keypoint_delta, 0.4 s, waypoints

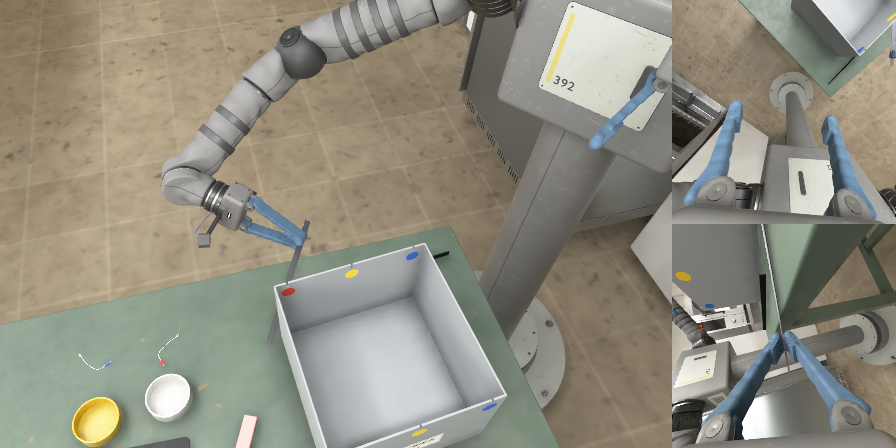R -65 889 630, 89 30 -35, -30 95 7, 1. L 389 492 461, 0 100 0, -75 0 67, 124. Camera 894, 1 80 60, 100 -1 0

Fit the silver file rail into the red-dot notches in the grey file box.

R500480504497510499499501498 L500500500
